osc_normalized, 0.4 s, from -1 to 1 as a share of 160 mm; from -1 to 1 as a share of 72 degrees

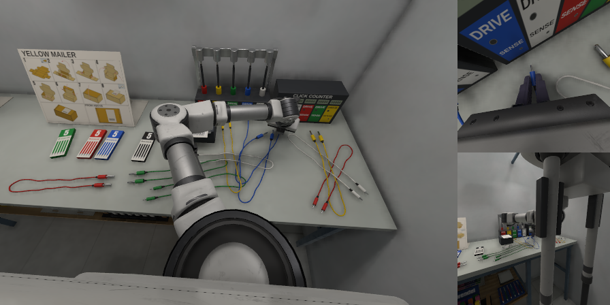R 797 -194 15, 48 -16 -86, -31 -95 1, 10. Base. Head 4 54. Camera 242 5 580, 59 4 -81, 6 -100 0

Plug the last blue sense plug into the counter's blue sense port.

[-0.048, 0.020, 0.033, 0.000, 0.000, 0.000, 1.00, 0.000, 0.000, 0.000, 0.000, 0.000]
